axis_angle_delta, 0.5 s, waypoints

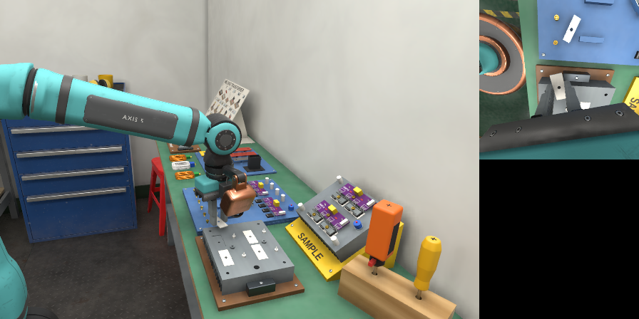R 428 -296 58, 1 1 -100, 90 -43 0, 21. Base. Camera -185 -689 497, 82 45 -36, 49 -87 3

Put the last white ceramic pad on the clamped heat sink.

position: -5.7 -3.8 -0.7; rotation: 0.00 0.04 -1.00 16.7; gripper: 1.7
base: 0.0 0.0 0.0
